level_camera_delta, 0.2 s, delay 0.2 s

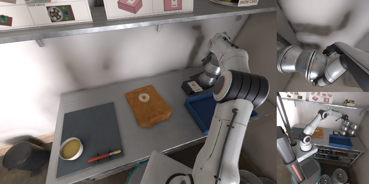R 629 443 761, 85 52 11, -9 -7 99, 108, tips 21 -3 177, 34 129 178, 9 125 178, -15 61 80, -31 60 72. Base. Head 26 50. Camera 1646, 0 77 64, 100 0 0

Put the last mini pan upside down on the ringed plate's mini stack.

R500509499500500500487t500503500i500499500m500499500r500500499l501499500 B500500500
